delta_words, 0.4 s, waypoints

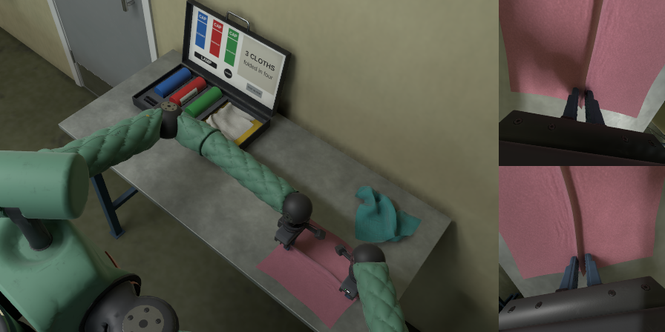R 343 1304 546, 0 100 0, 66 0 75, 14. L 169 1304 700, 0 100 0, -66 0 -75, 13. Base. Camera 1317, 3 79 61, 100 -3 0

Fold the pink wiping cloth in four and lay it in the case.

R down 3 tipaway 0 close 6 L down 2 tipaway 0 close 6 B500500500
